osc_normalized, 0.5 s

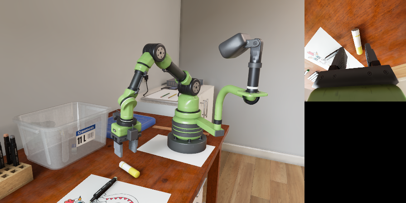R 311 139 86, 4 -6 -100, -92 -38 -2, 50. Camera 451 887 448, -30 -93 -24, -95 30 0

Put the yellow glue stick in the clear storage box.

[-0.025, 0.033, -0.057, -0.003, 0.014, 0.019, -0.06]
